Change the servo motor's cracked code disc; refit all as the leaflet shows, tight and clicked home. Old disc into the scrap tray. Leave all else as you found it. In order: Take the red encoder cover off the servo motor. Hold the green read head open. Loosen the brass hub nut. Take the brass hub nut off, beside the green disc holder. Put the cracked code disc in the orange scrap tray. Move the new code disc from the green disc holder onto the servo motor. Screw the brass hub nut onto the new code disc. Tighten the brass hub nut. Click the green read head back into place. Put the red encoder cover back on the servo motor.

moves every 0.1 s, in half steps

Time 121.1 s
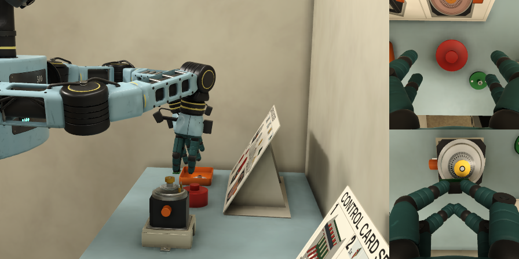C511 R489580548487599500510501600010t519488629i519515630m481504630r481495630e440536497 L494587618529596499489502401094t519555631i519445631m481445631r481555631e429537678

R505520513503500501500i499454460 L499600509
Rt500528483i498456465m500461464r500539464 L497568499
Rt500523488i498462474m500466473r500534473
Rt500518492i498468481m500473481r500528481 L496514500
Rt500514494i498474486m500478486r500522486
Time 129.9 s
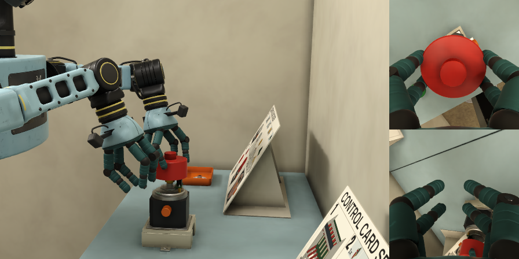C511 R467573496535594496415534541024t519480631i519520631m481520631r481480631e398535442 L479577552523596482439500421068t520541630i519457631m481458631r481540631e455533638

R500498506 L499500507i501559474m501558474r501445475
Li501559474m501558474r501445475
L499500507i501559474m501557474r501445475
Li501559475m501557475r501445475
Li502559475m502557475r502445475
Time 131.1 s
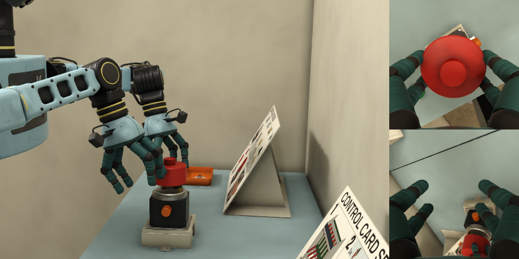C511 R467573497535594496415534541066t519458631i519541631m481540631r481460631e398535443 L479582553523596482439500421068t520541630i519457631m481458631r481540631e455535638

L496530502i502559474m502557474r502445475
Li502559474m502557474r502445475
Li502559475m502557475r502445475
Li502559475m502557475r502445475
Li502559474m502557474r502445475
Li502559474m502557474r502445475
L498500501t498461489i502559474m502557474r502445475
L498506501i502559475m502557475r502445475
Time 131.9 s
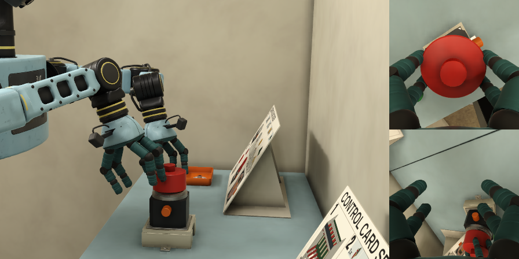C511 R467573497535594496415534541069t519457631i519543631m481542631r481458631e398535443 L479585553523596482439500421068t520541630i519457631m481458631r481540631e455537639

L498510501i502559474m502557474r502445475
L499512503t499461489i502559474m502558474r502445475
L499512503i502559474m502558474r502445475
L499514503i502559474m502558474r502445475e500500500
L496514502i502559474m502557474r502445475
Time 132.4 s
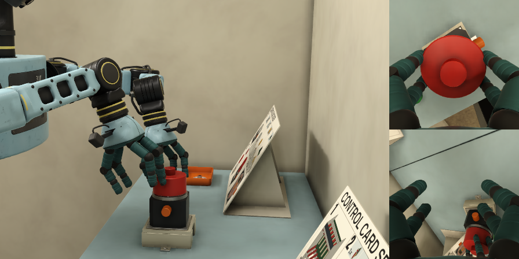C511 R467573497535594496415534541069t519457631i519543631m481542631r481458631e398535443 L479587553523596482439500421068t519541630i519457631m481458631r481540631e455538639

L496516502i502559474m502557474r502445475
R499500503 L497520503i502559474m502558474r502445475
L499524503i502559475m502558474r502445475
L497524503
hold
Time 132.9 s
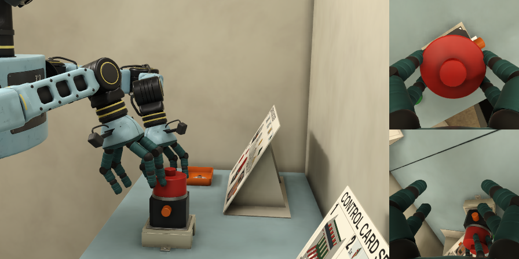C511 R467573497535594496415534541069t519457631i519543631m481542631r481457631e399535443 L479588553524595482439500421067t519541630i519457631m481458631r481539631e455537638

hold
L501500502500500500500
L499500503
hold
hold
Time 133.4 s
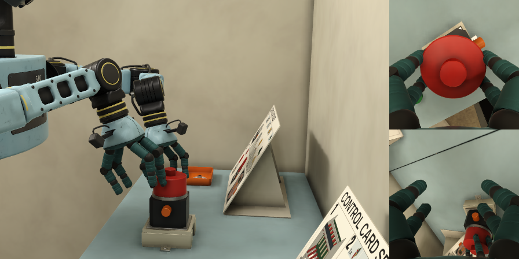C511 R467573497535594496415534541069t519457631i519543631m481542631r481457631e399535443 L479588553523596483439500421068t519541630i519457631m481458631r481539631e455537638

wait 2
L497500503t500468493i500550484m500549484r500453484
Lt500487499i500521498m500520498r500481497
L497498503t500501500i500499500m500499500r500501500
Lt499503500i500497500m500497500r500503500
L497496503t499505500i500495500m500495500r500504500
L497492503t499515500i500485500m500485500r500517500
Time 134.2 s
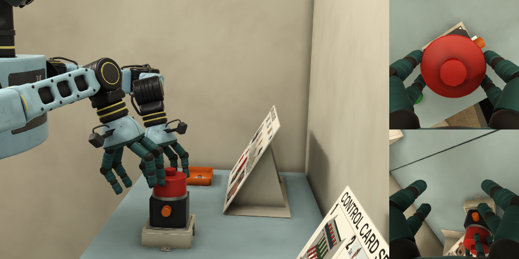C511 R467573497535594496415534541069t519457631i519543631m481542631r481457631e398535443 L479588553523596482439500421077t519545630i519452631m481454631r481543631e455537638

L496476502t499519499i500482499m500483499r500520499
L496456502t500512500i500489500m500489500r500514500
L498430505t500503501i500498500m500496500r500505500
L499414513500496500500t500498501
L499418535500490500500m500501500
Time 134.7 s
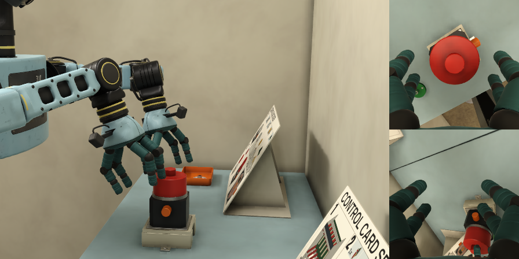C511 R467573497535594496415534541069t519457631i519543631m481542631r481457631e399535443 L479578553524595482439500421102t519559631i519440631m481441631r481559631e455533639

L501436560500484500500
L502464594500476500500
L503486620499468498500
L504502641499462498500
L504510654499460498500
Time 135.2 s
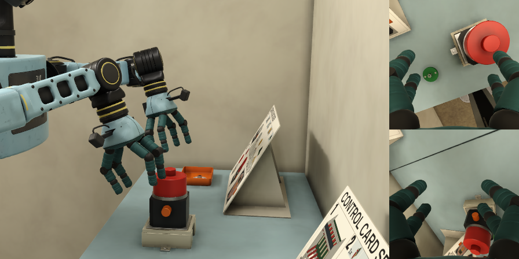C511 R467573497535594496415534541069t519457631i519543631m481542631r481457631e398535443 L480571574528595486456500410100t518558631i519441631m481442631r481558631e450530653

L504510658499458498500
L505512660501458497500
L503512656500458496500
L502512648500460496500
L502510622498466496500
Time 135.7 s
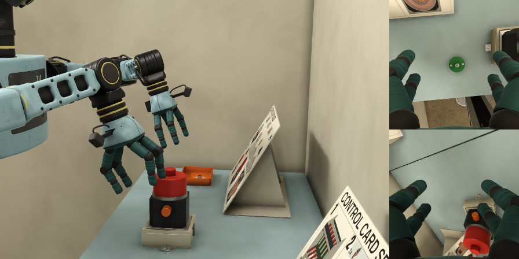C511 R467573497535594496415534541069t519457631i519543631m481542631r481457631e398535443 L481573602533594493480500402100t518558631i519441631m481442631r481558631e433532675

L501506592499476498500
L499504556499486498500
hold
L499500509502496499500
hold
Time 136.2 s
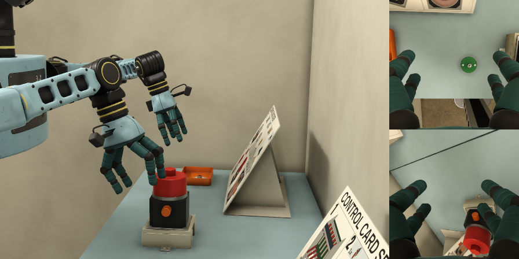C511 R467573497535594496415534541069t519457631i519543631m481542631r481457631e399535443 L481573614535594496491499400100t518558631i519441631m481442631r481558631e423533682

hold
hold
hold
hold
hold
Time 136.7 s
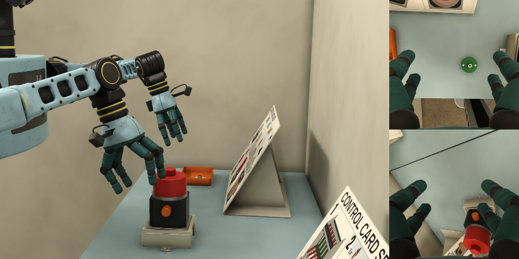C511 R467573497535594496415534541069t519457631i519543631m481542631r481457631e399535443 L481573614535594496491500400100t518558631i519441631m481442631r481558631e424533682

hold
hold
hold
hold
hold
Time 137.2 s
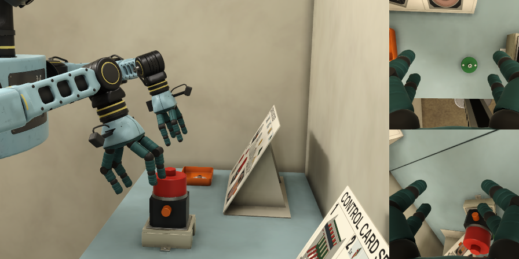C511 R467573497535594496415534541069t519457631i519543631m481542631r481457631e399535443 L481573614535594496491500400100t518558631i519441631m481442631r481558631e424533682

done
